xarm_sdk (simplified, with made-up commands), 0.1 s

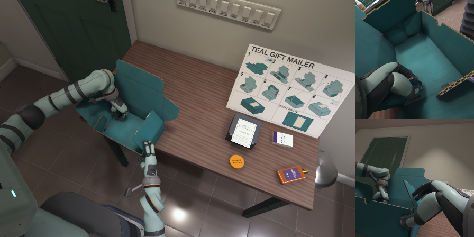R 428 -94 883, 61 69 -40, 65 -14 75, 54, tips 14 2 104, 18 70 105, 3 67 105. L 543 95 815, -24 25 -94, -10 95 28, 0, tips 16 -33 103, 17 -43 103, 5 -42 102. Base. Camera 176 -321 1686, 46 17 -87, 37 -93 2
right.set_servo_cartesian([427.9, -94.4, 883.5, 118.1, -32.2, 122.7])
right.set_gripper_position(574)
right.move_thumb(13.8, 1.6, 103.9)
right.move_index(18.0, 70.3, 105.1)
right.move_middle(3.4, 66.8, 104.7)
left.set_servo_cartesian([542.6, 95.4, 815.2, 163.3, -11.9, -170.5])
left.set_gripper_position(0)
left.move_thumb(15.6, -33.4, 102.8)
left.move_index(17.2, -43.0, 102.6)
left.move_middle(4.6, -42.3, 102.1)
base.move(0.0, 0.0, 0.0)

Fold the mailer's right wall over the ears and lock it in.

right.set_servo_cartesian([433.7, -91.3, 881.9, 123.2, -29.2, 123.9])
right.set_gripper_position(362)
right.move_thumb(12.9, 12.9, 103.8)
right.move_index(18.0, 66.8, 105.1)
right.move_middle(3.4, 65.6, 104.2)
left.set_servo_cartesian([541.5, 98.1, 800.5, 161.3, -14.3, -170.4])
left.move_thumb(17.7, -62.6, 86.0)
left.move_index(16.3, -28.3, 95.3)
left.move_middle(3.9, -37.4, 100.0)
base.move(-0.1, -0.1, 0.0)
